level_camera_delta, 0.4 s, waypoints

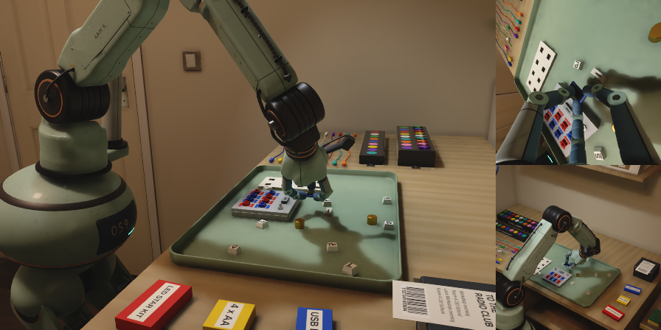R 120 296 834, 19 77 61, -23 64 -73, 16, tips 0 -15 147, 14 8 147, -15 7 147. Base. Camera 352, -1 27 96, 100 4 0

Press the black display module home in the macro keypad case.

R450500518501502500485t500500500i496499499m505501498 B500500500
